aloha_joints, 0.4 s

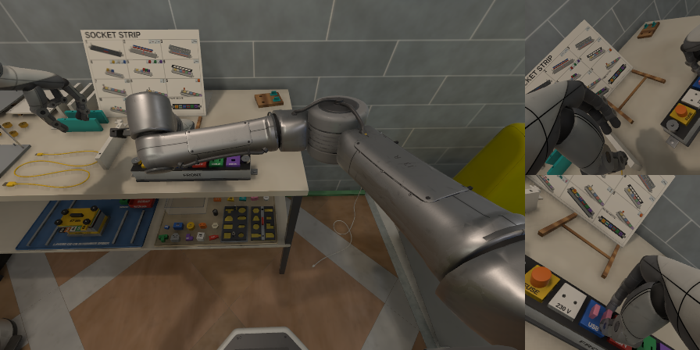R joints 84 6 -77 91 43 -94 101, 603 210 929, 1 0 -100, 100 -4 1, 4, tips 16 36 134, 17 63 135, 7 49 68, -11 47 60. L joints 77 100 -75 116 93 -47 17, 599 448 1053, 0 0 -100, -94 35 0, 33, tips 15 -26 134, 26 -76 135, 7 -75 135, -11 -43 71. Torso joints 674. Base. Camera 133 1 1370, 66 -2 -75, -3 -100 0
[1.350, 1.744, -1.316, 2.030, 1.628, -0.823, 0.299, 0.32, 0.015, -0.026, 0.134, 0.026, -0.076, 0.135, 0.007, -0.075, 0.135, -0.011, -0.043, 0.071, 1.458, 0.113, -1.350, 1.580, 0.757, -1.646, 1.767, 0.03, 0.016, 0.036, 0.134, 0.017, 0.063, 0.135, 0.007, 0.049, 0.068, -0.011, 0.047, 0.060, 0.674, 0.000, 0.000, 0.000]

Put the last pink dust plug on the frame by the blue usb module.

[1.349, 1.744, -1.316, 2.030, 1.627, -0.822, 0.299, 0.32, 0.015, -0.026, 0.134, 0.026, -0.076, 0.135, 0.007, -0.076, 0.135, -0.011, -0.044, 0.070, 1.458, 0.113, -1.351, 1.580, 0.757, -1.646, 1.767, 0.06, 0.016, 0.034, 0.133, 0.017, 0.065, 0.136, 0.007, 0.049, 0.067, -0.011, 0.047, 0.060, 0.674, 0.000, 0.000, 0.000]
